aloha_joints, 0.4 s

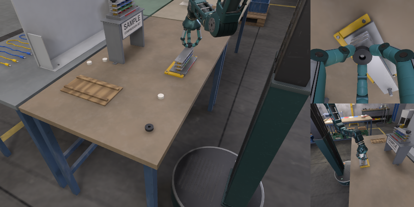R joints 50 11 86 -8 -58 -168, 352 -341 902, 0 0 -100, -50 87 -1, 28, tips 0 -22 151, 19 11 151, -20 11 151. Torso joints 828. Base. Camera -4 763 1442, 35 -67 -65, -89 -45 -2
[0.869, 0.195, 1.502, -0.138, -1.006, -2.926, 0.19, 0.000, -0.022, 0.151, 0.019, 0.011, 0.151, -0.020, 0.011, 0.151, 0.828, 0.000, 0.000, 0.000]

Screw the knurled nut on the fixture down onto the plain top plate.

[0.754, 0.300, 1.351, -0.623, -1.330, -2.012, 0.09, 0.000, -0.013, 0.148, 0.008, 0.005, 0.146, -0.007, 0.004, 0.146, 0.828, 0.000, 0.000, 0.000]
